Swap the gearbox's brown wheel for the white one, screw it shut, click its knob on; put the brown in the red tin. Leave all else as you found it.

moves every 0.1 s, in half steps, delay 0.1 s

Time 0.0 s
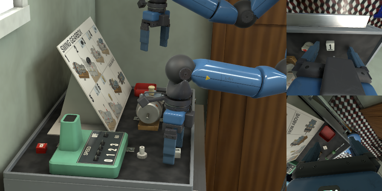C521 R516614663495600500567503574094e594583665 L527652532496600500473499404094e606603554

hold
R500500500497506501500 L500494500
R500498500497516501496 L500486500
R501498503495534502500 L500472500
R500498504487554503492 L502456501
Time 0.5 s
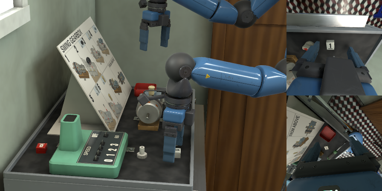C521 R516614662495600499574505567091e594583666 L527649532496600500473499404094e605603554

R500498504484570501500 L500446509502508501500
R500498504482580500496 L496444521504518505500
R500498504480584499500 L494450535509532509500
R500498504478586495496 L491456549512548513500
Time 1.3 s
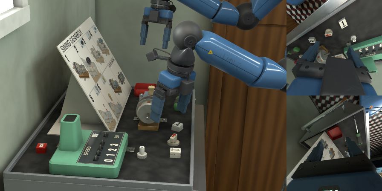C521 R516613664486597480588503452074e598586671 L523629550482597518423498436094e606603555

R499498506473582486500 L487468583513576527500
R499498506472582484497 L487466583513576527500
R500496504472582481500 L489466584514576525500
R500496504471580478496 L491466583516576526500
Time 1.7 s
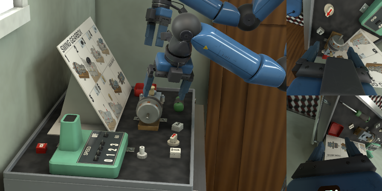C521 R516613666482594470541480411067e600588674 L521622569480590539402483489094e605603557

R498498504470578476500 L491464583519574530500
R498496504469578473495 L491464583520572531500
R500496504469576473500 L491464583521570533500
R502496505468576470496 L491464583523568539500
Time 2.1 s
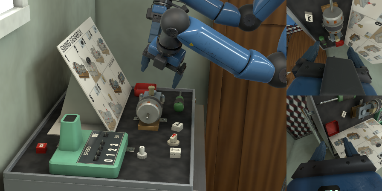C521 R515612666479590462487459410058e601588677 L519615586488581557413463533094e599600559

R500496504467576468500 L491464583526566542500
R499496506465574467497 L491462583527562545492
R500496504465572467500 L493460584528558546500
R500496504464570464496 L494460587530556547479
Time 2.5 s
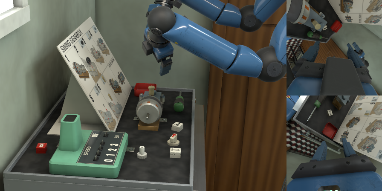C521 R515611668475584452426451453051e603590679 L517606607500564577462429559094e592597561

R500496504464570461500 L493458589530554547500
R500496504463568459496 L491458592533552546473
R499496506463564459500 L491458592534548544500
R499496506464560460500 L493458589534544540493
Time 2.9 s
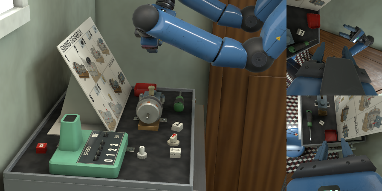C521 R515610669471577443404473511043e605590681 L515597627515546588513411544058e584592566

R500496504472548468500 L492464572528534532500
R501496503480532478500 L496476547520522522500
R502498501488518487500 L499488524512510513500
L501494507
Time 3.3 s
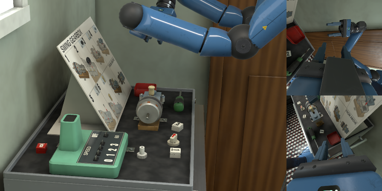C521 R515610670469572438410499544043e606591683 L514590641527533590540411520052e576585573

L501498498502500501500
R501498498 L501500498
hold
hold
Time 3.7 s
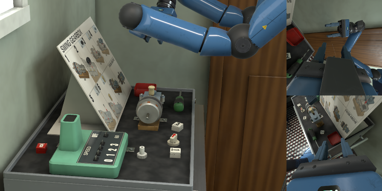C521 R515610670469572438411500546043e606591683 L514590641527532591541411519052e575585573

B500501500
B498506500
B495514501
B492524501
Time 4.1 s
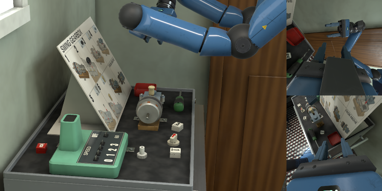C521 R515610669469572438411500545043e606591682 L514590641527532591541411519052e575585572

B490533501
B487539502
B486544503
B485547502
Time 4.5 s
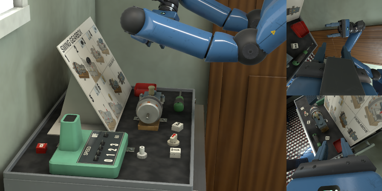C521 R517610651469572438411500545043e608591668 L516590623527532591541411519052e577585558

B485548501
B485546502
B486542502
B488536502
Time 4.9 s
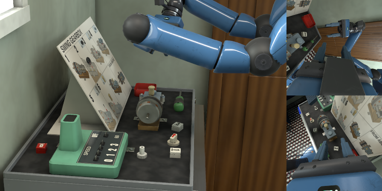C521 R519610628469572438410500544043e610591645 L518590600526532591541411520052e580585535

B490530501
B493522501
B496513501
hold
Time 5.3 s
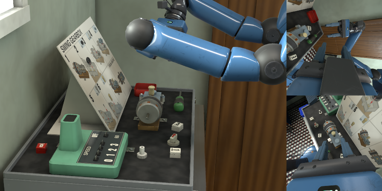C521 R520610614469572438410500544043e611591631 L520590586526532591541411519052e582585520

hold
hold
hold
hold
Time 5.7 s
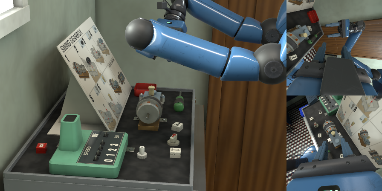C521 R520610615470572438410500544043e611591629 L519590587526532591541411520052e582585519

hold
R500502496
R501508498
R501518498
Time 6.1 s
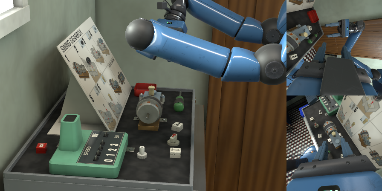C521 R520610614469572438410500544043e611591629 L520590586526532591541411520052e582585519

R501524498
R500528496
R500526491
R502520492
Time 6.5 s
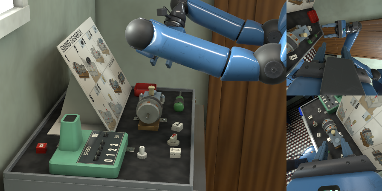C521 R520615614470572438410500544043e613592629 L519590587526532591541411520052e582585519

R500512496
hold
hold
hold
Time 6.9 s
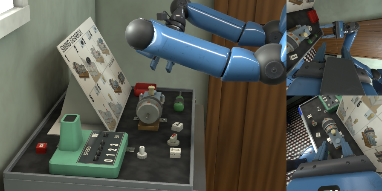C521 R520618612470572438410500544043e613593628 L519590586526532591541411520052e582585519

R502500501
hold
hold
hold
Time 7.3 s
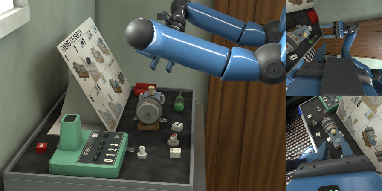C521 R520618613470572438410500544043e613593628 L519590586526532591541411520052e582585519

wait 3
R502498501
hold
R500498500
hold
hold
R498502495
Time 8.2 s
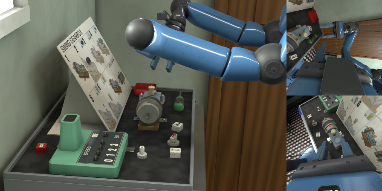C521 R520618613470572438410500544043e613593628 L519590586526532591541411520052e582585519

R496506487
R490514475
R484520465
R481522459502500501500
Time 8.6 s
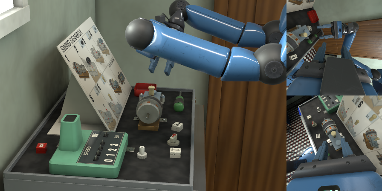C521 R518621609470572438410500544043e613593627 L519590586526532591541411520052e582585519

R482524457
R484524461
R487522469
R489520477
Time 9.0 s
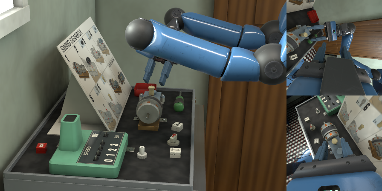C521 R514626600470573438410500544043e611592623 L519590586526532591541411520052e582585519

R493516483
R496510491
R498506495
R497502496
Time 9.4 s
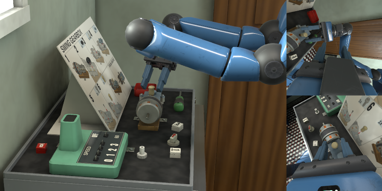C521 R513629596469572438410500544043e610591622 L519590586526532591541411520052e582585519

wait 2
R502500501500500500460
R502500501500500500460
R502498501500500500460
hold
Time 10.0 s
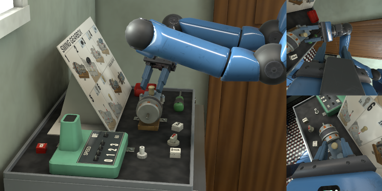C521 R512630596469572438410499544043e610591622 L519590586526532591541411520052e582585519

R500500500500500500464
hold
R501500498
hold
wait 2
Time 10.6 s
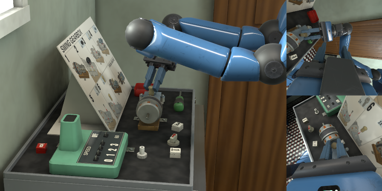C521 R512629596469572438410500544020e610591622 L519590586526532591541411520052e582585519

hold
R501498498
R501496498
R501490498
R501484498
R501478498
R502478501
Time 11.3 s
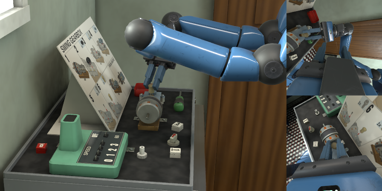C521 R512627596469572438410499544020e610591622 L519590586526532591541411520052e582585519

R502476501500502500500
R502478501
R507484499500502500500
R513490496500504500500
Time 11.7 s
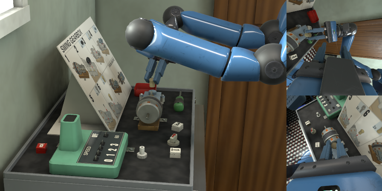C521 R513623596469573439411499545020e610591622 L520590586526532591541411520052e582585519

R522500493500508500500
R528510494501510498500
R532518494500510500500
R533524492500510500500
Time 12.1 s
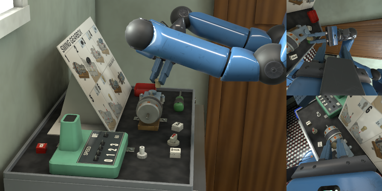C521 R518623595465573441414499550020e615595620 L519590586526532591541411520052e582585519

R533532492500512500500
R532540494500512500500
R532546494500512500500
R533550492500512500500
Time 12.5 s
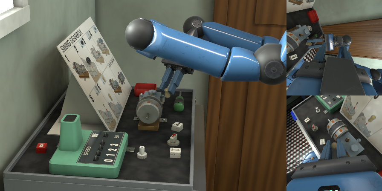C521 R525632593460573445419500558020e626600618 L519590586526532591541411520052e582585519

R530552493500510500500
R525548495499508502500
R518542496499506502500
R513536497500504500500
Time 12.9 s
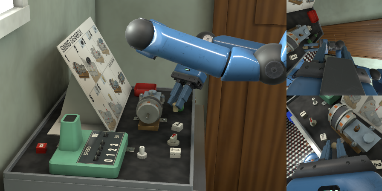C521 R531643592456573447423499564020e636604617 L520590586526532591541411520052e582585519

R507528499
R502522501500502500500
R500516500
R501510498
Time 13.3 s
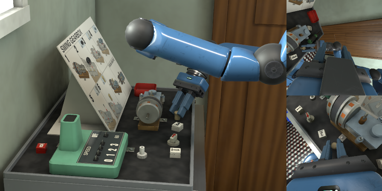C521 R532649592455573448424500565020e639605616 L519590586526532591541411520052e582585519

hold
R502500501500500500523
hold
hold
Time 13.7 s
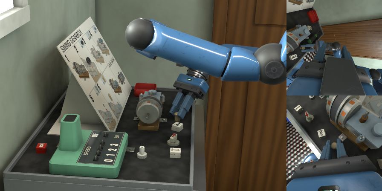C521 R532649592455572448424499565020e639605616 L520590586526532591541411520052e582585519

hold
R500500500
hold
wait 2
R504496502
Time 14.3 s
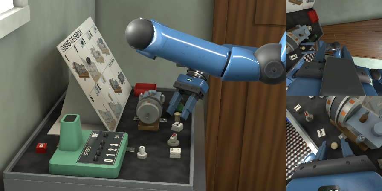C521 R532650592455573448424499565043e639605616 L519590586526532591541411520052e582585519

R506490505
R510482512
R513476518
R516472526500496500500
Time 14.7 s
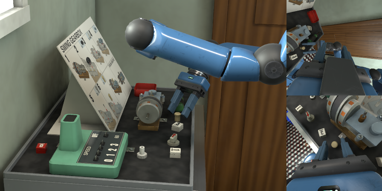C521 R534648593455573448424499565043e640605617 L519590586526532591541411520052e582585519

R517468533501492498500
R513468545501488498500
R509470554501482498500
R507472562501476498500
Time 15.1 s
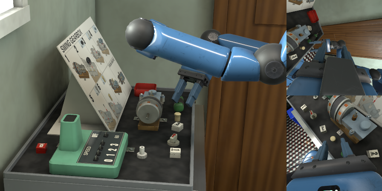C521 R537641601458573446421500561043e640605618 L520590586526532591541411520052e582585519

R505474570501474498500
R503478573500472500500
R504484576500470500504
R506492577498470499500
